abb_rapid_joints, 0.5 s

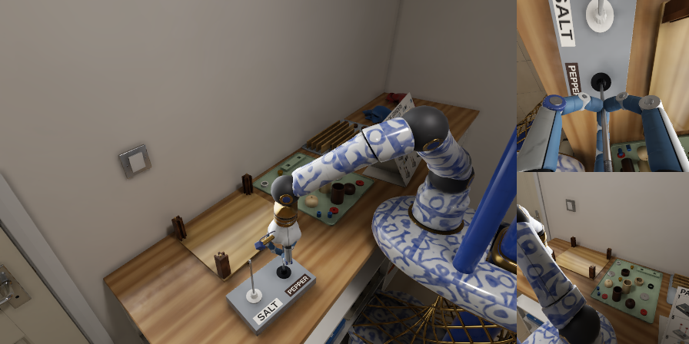R joints -84 42 -36 91 26 54 76, 334 438 111, 5 0 -100, 81 -59 4, 1, tips 0 -8 131, 7 5 131, -7 4 131. Torso joints 573. Base. Camera -47 884 812, 59 -57 -56, -72 -69 -6
MoveAbsJ [-83.9,42.1,-36.1,90.6,25.8,54.5,76.5], vmax, fine, tool0;
g_MoveTo 1.0;
Set_thumb [0.0,-8.4,130.7];
Set_index [7.4,4.9,131.0];
Set_middle [-7.0,4.3,130.8];
Set_torso [573.5];
Set_base [0.0,0.0,0.0];

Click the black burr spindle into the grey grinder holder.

MoveAbsJ [-84.0,41.6,-36.3,90.6,25.4,55.2,76.7], vmax, fine, tool0;
g_MoveTo 6.3;
Set_thumb [0.0,2.6,123.9];
Set_index [-9.3,-5.5,117.6];
Set_middle [9.7,-5.1,117.5];
Set_torso [574.5];
